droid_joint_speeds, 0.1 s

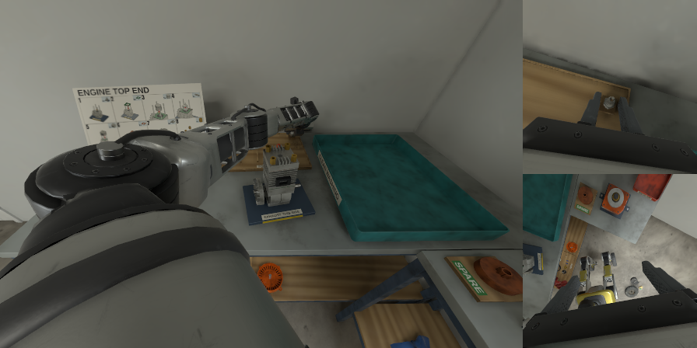R joints 157 40 -120 93 -41 106 -133, 346 -208 421, 0 0 -100, 0 -100 0, 110. L joints 73 36 -73 29 37 -57 67, 646 563 48, 36 60 -72, 86 -51 0, 31. Torso joints 363. Base. Head 53 42. Camera 90 67 443, 45 59 -67, 80 -60 0

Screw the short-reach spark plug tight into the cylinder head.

[0.00, 0.00, 0.00, 0.00, 0.00, 0.00, 0.00, 0.00, 0.00, 0.00, 0.00, 0.00, 0.00, 0.00, 0.00, 0.72, 0.000, 0.000, 0.000, 0.00, 0.00, 0.00]
